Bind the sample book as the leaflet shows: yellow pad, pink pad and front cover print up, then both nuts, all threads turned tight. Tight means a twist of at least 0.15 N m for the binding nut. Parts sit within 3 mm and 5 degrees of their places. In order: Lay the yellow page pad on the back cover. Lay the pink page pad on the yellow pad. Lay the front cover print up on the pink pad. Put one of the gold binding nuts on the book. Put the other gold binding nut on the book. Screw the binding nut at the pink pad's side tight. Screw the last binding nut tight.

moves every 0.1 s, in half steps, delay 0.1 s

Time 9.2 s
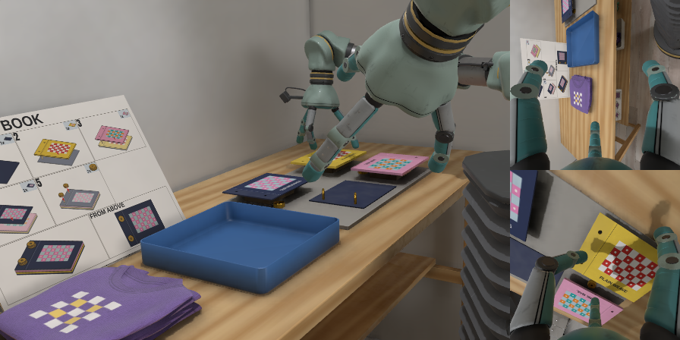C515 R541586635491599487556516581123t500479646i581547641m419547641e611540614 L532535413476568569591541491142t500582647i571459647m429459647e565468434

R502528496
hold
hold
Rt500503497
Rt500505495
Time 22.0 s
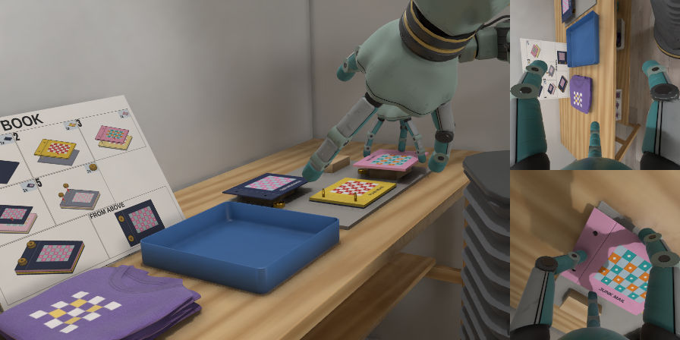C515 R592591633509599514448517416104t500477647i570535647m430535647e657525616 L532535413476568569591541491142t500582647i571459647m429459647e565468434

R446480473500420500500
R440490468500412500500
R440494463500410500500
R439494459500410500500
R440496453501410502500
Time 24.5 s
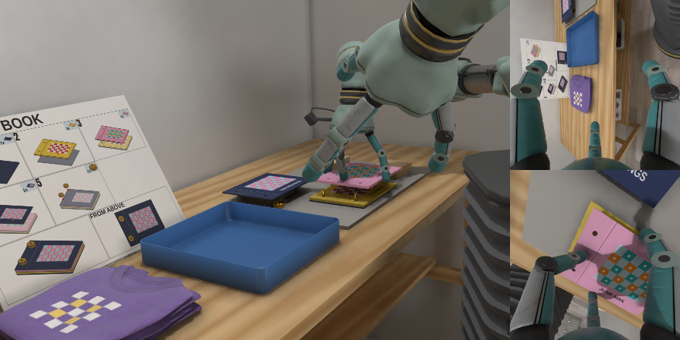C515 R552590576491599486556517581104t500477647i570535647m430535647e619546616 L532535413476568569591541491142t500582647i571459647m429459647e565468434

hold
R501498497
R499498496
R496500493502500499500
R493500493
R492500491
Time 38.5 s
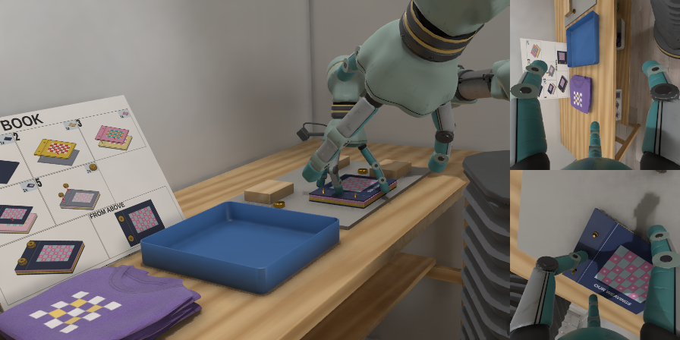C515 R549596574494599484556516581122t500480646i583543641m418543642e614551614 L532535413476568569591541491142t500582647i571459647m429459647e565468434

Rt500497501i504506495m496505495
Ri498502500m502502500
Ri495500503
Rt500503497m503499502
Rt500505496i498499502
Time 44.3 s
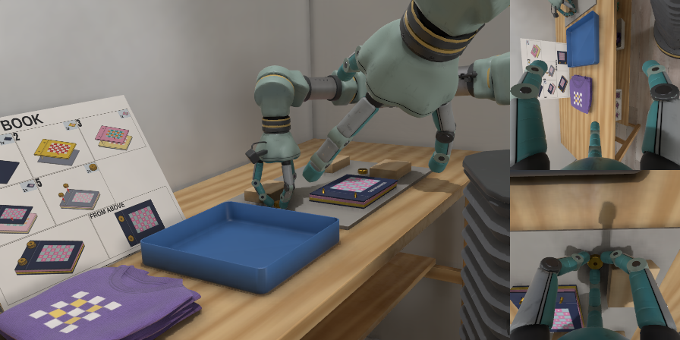C515 R513600567500600500459500591023t500481647i515509647m481510648e578545595 L532535413476568569591542491142t500582647i571459647m429459647e565468434

Rt500504499i496497498m506497497
Rt500509497i489493495m512494494
Rt500513494i484490491m518490490
R502482496t500513494i483490490m518490490
R502456496i484491491
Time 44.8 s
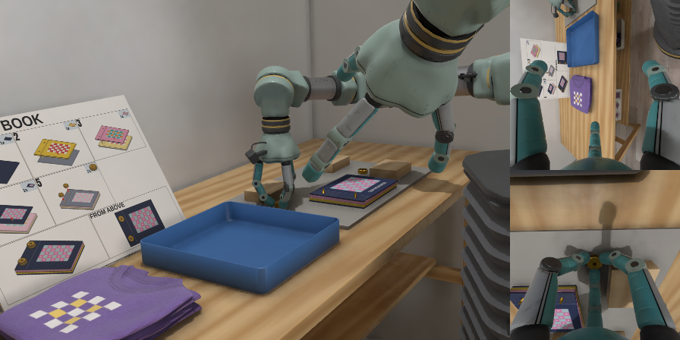C515 R513600567500600500459500591019t500483646i514508646m483509647e578545595 L532535413476568569591541491142t500582647i571459647m429459647e565468434

R518440505500488500500m517491491
R542442516500470500500
R569460529500448500500
R588478535500434500500
R592492537500430500500
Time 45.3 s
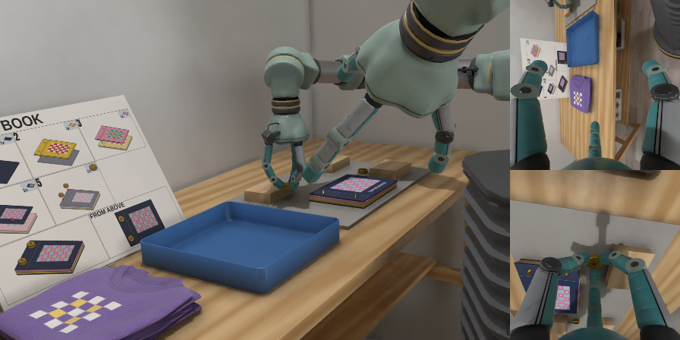C515 R521590570500600500441500581019t500483646i514508646m483509647e583539599 L532535412476568569591541491142t500582647i571459647m429459647e565468434

R585498535500434500500
R568502527500446500500
R551506519502460499500
R533504510501476497500
R518502505
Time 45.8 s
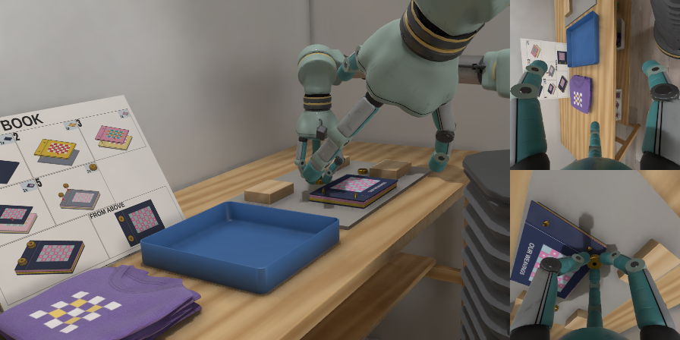C515 R536591577499600500413499549019t500483646i514508646m483509647e598537609 L532535413476568569591541491142t500582647i571459647m429459647e565468434

hold
hold
R501496497500500500500
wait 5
R501496497
R500496493
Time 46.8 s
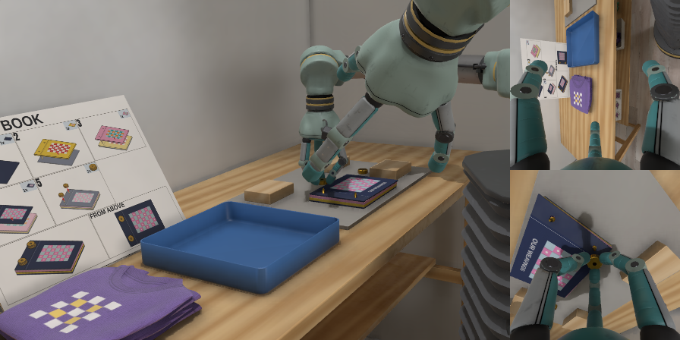C515 R537591578500600500412500547019t500483646i514508646m483509647e600537610 L532535413476568569591541491142t500582647i571459647m429459647e565468434

R502498489
R503498486
R503498486
R502498484i484490490m516492492
R503500486
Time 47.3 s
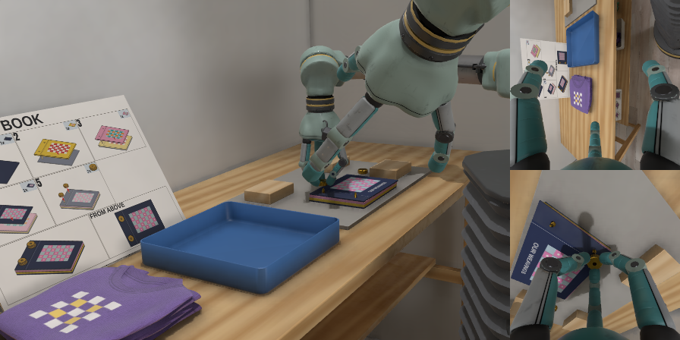C515 R537591576500600500412500547019t500483646i514508646m483509647e599537610 L532535413476568569591541491142t500582647i571459647m429459647e565468434

R502502489
R502504492
R503508493
R502510496
R502510496
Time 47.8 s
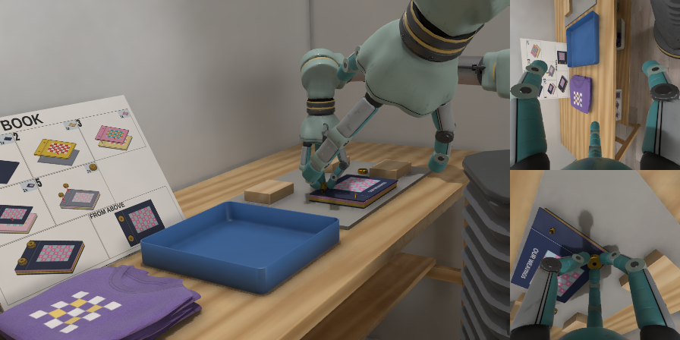C515 R537593574500600500412500547019t500483646i513508646m483509647e598538609 L532535413476568569591541491142t500582647i571459647m429459647e565468434

R502508499
hold
R502500499
R502496499
hold
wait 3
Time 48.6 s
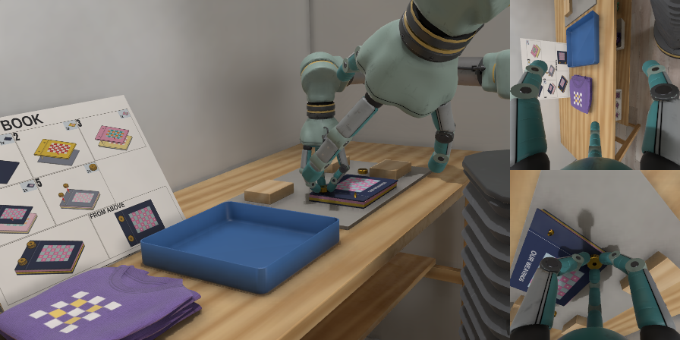C515 R537594574500600500412500547019t500483646i513508646m483509647e598538609 L532535413476568569591541491142t500582647i571459647m429459647e565468434

hold
R502498499501516502500
R502498499501538502500
R502498499501572502500
R500498500498600501500
R500500500498618501500
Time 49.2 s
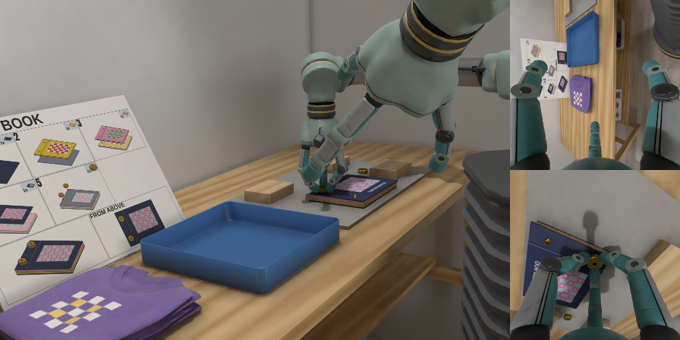C515 R537594574500600500428499569019t500483646i514508646m483509647e598539609 L532535413476568569591541491142t500582647i571459647m429459647e565468434

R502500499498624501500t500513494i484492491m515491493
R502500499500626500500
R502500499500628500500
R503500501500628500500
R503500501500628500500e497530495
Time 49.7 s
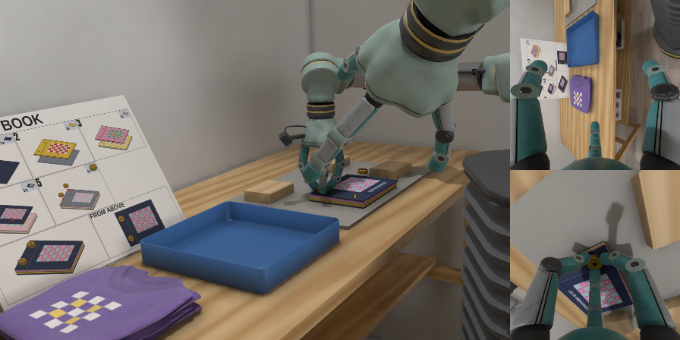C515 R537595574499600500514500599019t500483646i513508646m483509647e598543609 L532535413476568569591541491142t500582647i571459647m429459647e565468434

R504500499500626500500
R503500498498626501500
R503500498498626501500
R503500498500628500500
R503500498500628500500
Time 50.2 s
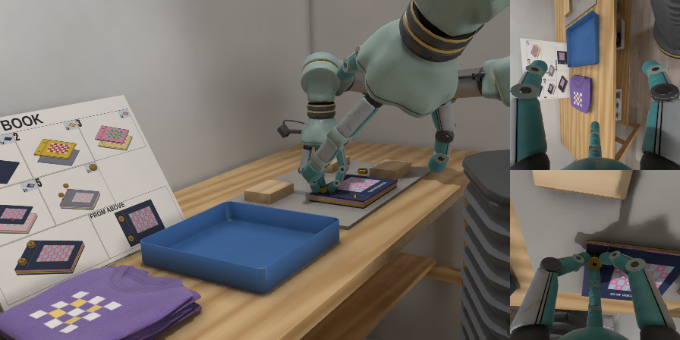C515 R537595575499600500589501545019t500483646i513509646m483509647e598549608 L532535413476568569591541491142t500582647i571459647m429459647e565468434

R503500498500628500500e494512494
R503500498500626500500
R502500496500626500500e496500498
R502502496498626501500e497496499
R502500496498626501500
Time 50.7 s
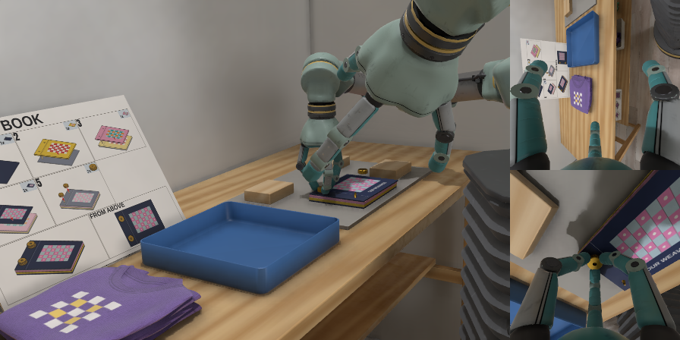C515 R538595575499600500592501461019t500483646i514509646m483509647e598551608 L532535413476568569591541491142t500582647i571459647m429459647e565468434

R502500496498626501500e496502498
R502500496499628498500e496502498
R501500494500628500500
R501500494500626500500e496502498
R499500496500626500500
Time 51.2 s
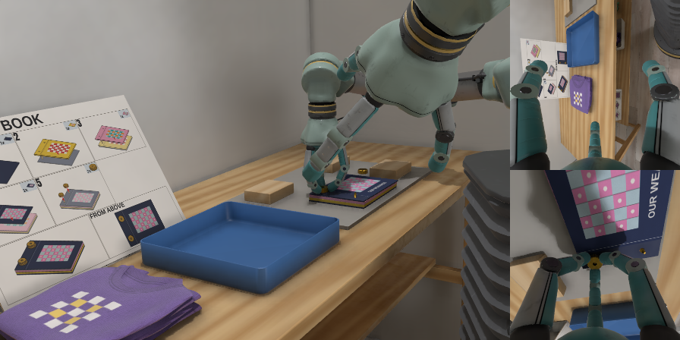C515 R538595574499600500511500401019t500483646i514508646m484509647e598551608 L532535413476568569591542491142t500582647i571459647m429459647e565468434

R501500497498626501500e496500498
R499502496498626501500e496500498
R501500497500626500500
R499500496500626500500
R499500498500620500500
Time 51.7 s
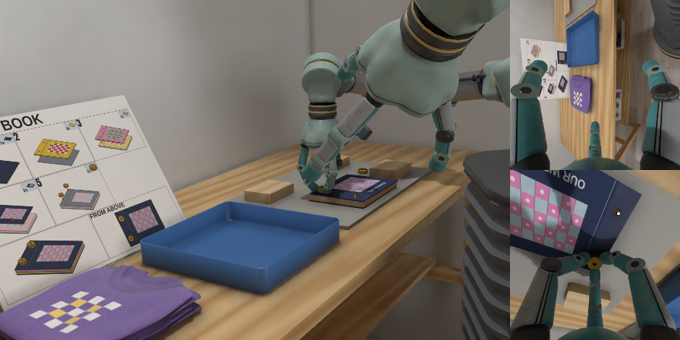C515 R538595574499600500425500434019t500483646i514508646m484509647e598551608 L532535413476568569591542491142t500582647i571459647m429459647e565468434

R499500498498584501500
R499500498500544500500
R501500497500514500500t500513493i483492490m514491492
hold
hold
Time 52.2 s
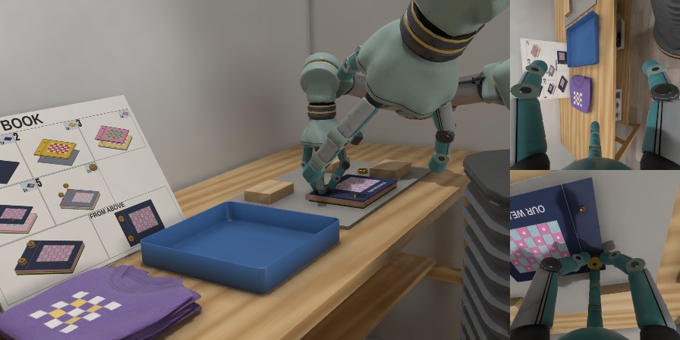C515 R538595574500600500403500476019t500483646i513508646m483509647e597554606 L532535413476568569591541491142t500582647i571459647m429459647e565468434

Rt500510496i487493494m511494495
R500500500500496500500t500503499i496498499m504498499
Rt500499500i501500500m500501500
R502498499500494500500t500498500i502501500m499501500
R502488499500498500500t500497500i503501500m497502500
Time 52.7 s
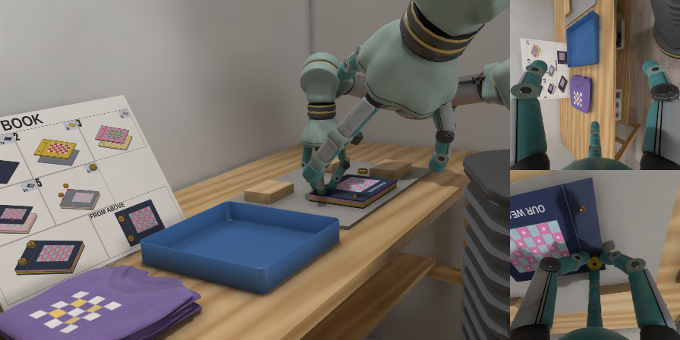C515 R538595574500600500403500475022t500481646i515509646m482509647e597554606 L532535413476568569591541491142t500582647i571459647m429459647e565468434

R503476501500496500500t500496500i503502500m496502500
R509466511501474502500t500494500i507503500m495503500e508464512
R517466522501444502500i506503500m497503499e519454518
R522474533500420500500
R524486537500410500500
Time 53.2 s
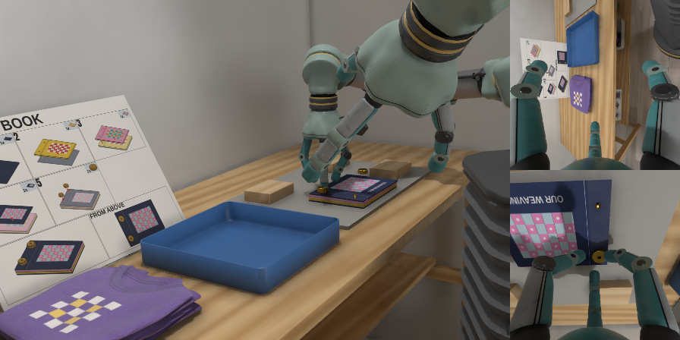C515 R539590576499600500410499456035t500475646i521512646m477513647e599549608 L532535413476568569591541491142t500582647i571459647m429459647e565468434

R524494539500406500500
R525496538502406499500
R525496538502406499500
R525496538502406499500
R524496539500404500500
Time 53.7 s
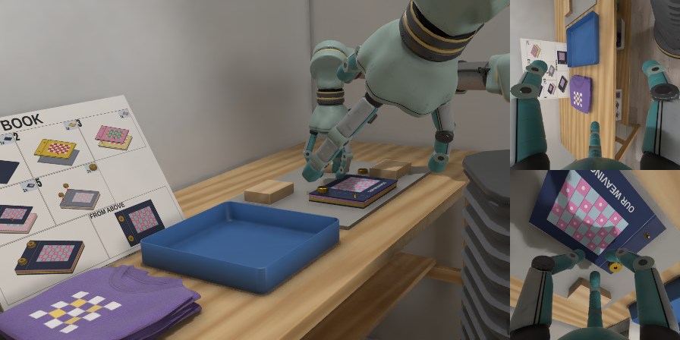C515 R544589585500600500461500408036t500474646i522513646m477513646e607543613 L532535413476568569591541491142t500582647i571459647m429459647e565468434

R526498540500404500500
R524498539500404500500
R525498538500406500500
R524496539500406500500
R525496538501406502500
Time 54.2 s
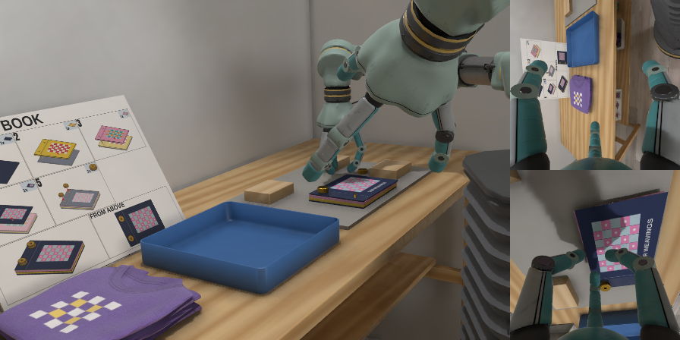C515 R549589594500600500532500405036t500474646i522513646m477513646e615539616 L532535413476568569591541491142t500582647i571459647m429459647e565468434

R525496538503404501500
R525496538503404501500
R525496538502404499500
R524496539500406500500
R524496539500406500500
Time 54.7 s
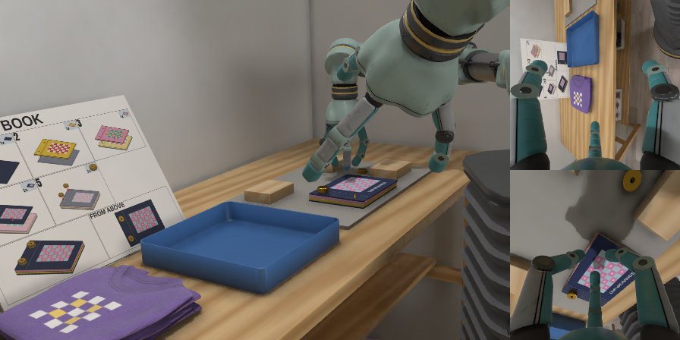C515 R554589603500600500587500450036t500474646i522513646m477513646e623537617 L532535413476568569591541491142t500582647i571459647m429459647e565468434

R525498538500406500500
R525498538500404500500
R525496538503404501500
R525496538503404501500
R525496538503404501500
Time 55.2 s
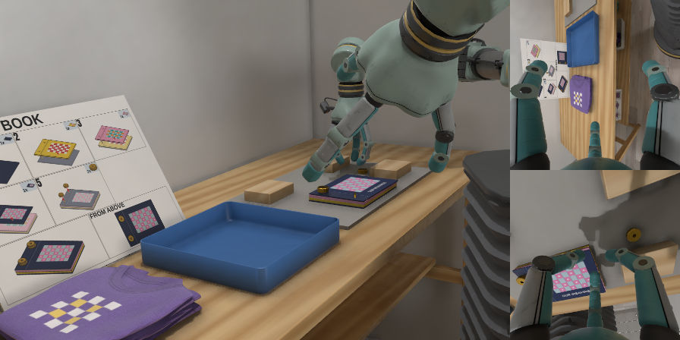C515 R560589612500600500598500520036t500474646i522513646m477513646e629536618 L532535413476568569591541491142t500582647i571459647m429459647e565468434

R524496539500404500500
R524496539500406500500
R524498539500406500500
R525498538502406499500
R524498537502410499500
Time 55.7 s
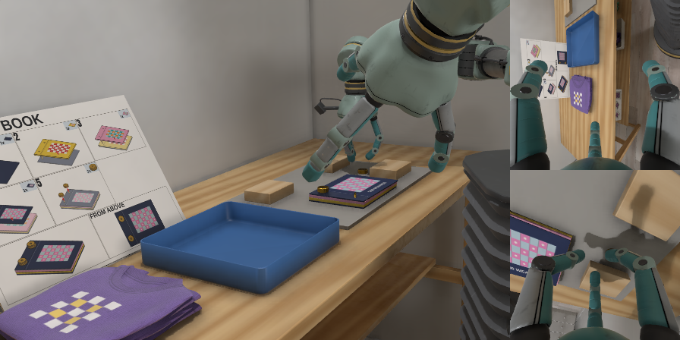C515 R565589622499600500561501580036t500474646i522513646m477513646e635535619 L532535413476568569591541491142t500582647i571459647m429459647e565468434

R522498533500418500500
R517500525500432500500
R515502519500448500500
R509502511500470500500
R505500504500486500500
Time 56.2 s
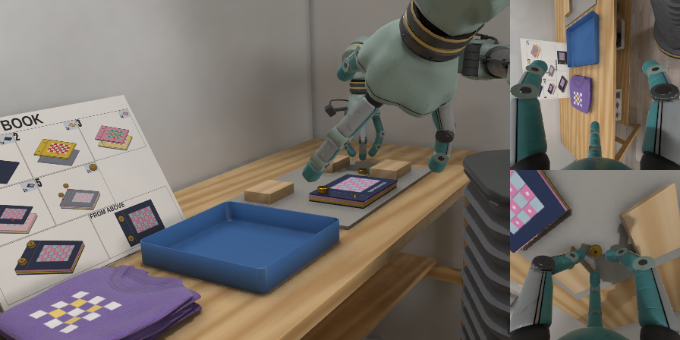C515 R568590628500600500511500599036t500474646i522513646m477513646e638535619 L532535413476568569591541491142t500582647i571459647m429459647e565468434

hold
hold
hold
R499510498503500501500
R496524498
R498536497
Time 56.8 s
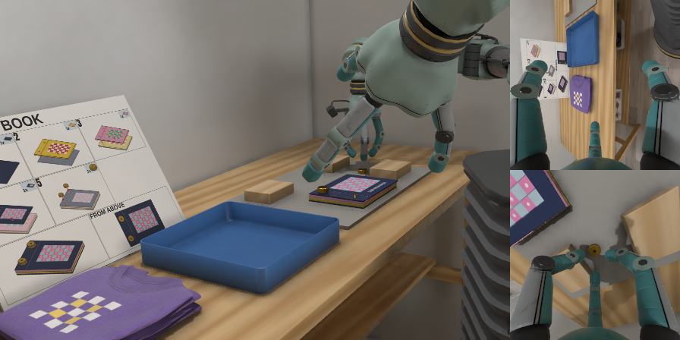C515 R568591629500600500508500600036t500474646i522513646m477513646e639535619 L532535413476568569591541491142t500582647i571459647m429459647e564468434

R501538497
R502534499
R502528499
hold
hold
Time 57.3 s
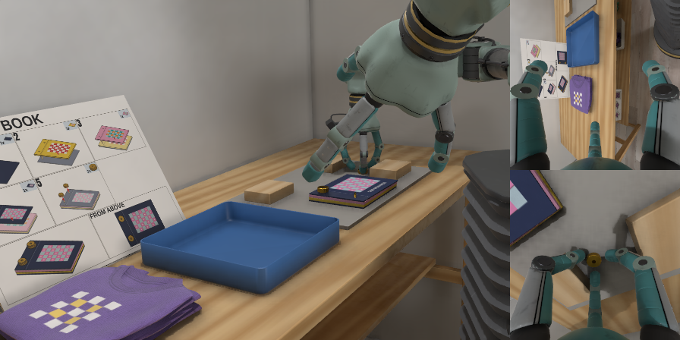C515 R568599629500600501508499600036t500474646i522513646m477513646e638536619 L532535413476568569591541491142t500582647i571459647m429459647e565468434

hold
Rt500503500i497498500m503498500
Rt500504500i496498500m504498500
hold
Rt500504500i496497500m504498500
Rt500504500i496497500m504498500
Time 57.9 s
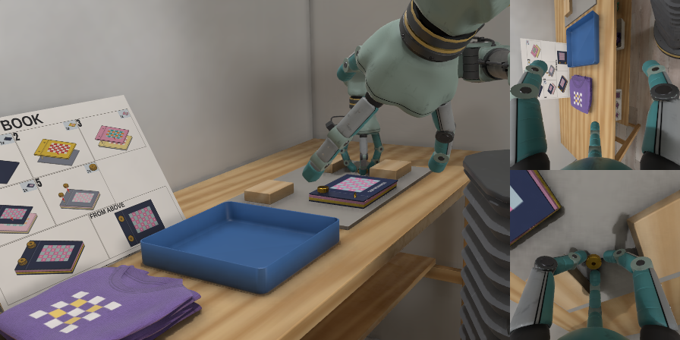C515 R568600629500600501508499600030t500478646i519512646m479512646e638536619 L532535413476568569591541491142t500582647i571459647m429459647e564468434

Rt500504500i496497500m504498500
Rt500504500i496498500m504497500
Rt500499500i496498500m505497500
Rt500502500i497499499m503498499
R501500497t500507497i492495495m509494495
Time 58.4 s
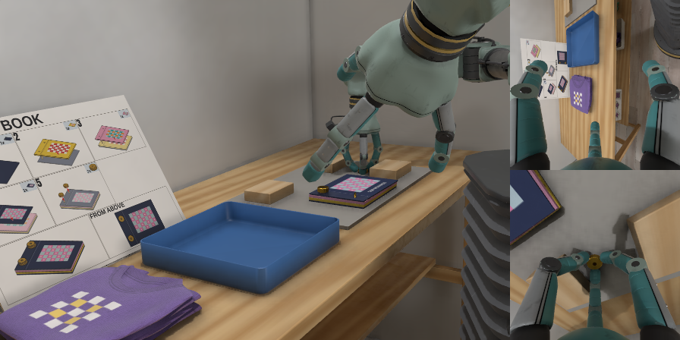C515 R568600629500600501508499600023t500481647i515509647m482511647e638536619 L532535413476568569591541491142t500582647i571459647m429459647e564468434

Rt500513494i487492491m515491491
Rt500513493i485491491m517490490
R502494499i486492492
R502470499i487493493
R500446493500498500500t500510496i489494495m514491493
